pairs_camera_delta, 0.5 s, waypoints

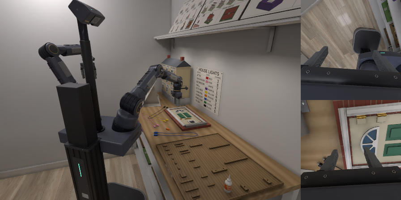R 244 36 1495, 3 95 32, 25 30 -92, 63. L -511 -191 1364, 3 95 32, 94 8 -34, 110. Base. Camera 1471, -3 -95 -32

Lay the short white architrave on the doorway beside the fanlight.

R: position x=+5 y=-44 z=-106 rotation rx=+0.0 ry=+0.0 rz=+0.0 grip=+46 | L: position x=+0 y=+0 z=+0 rotation rx=+0.1 ry=+0.0 rz=+0.0 | base forward=+0 left=+0 turn_left=+0.0
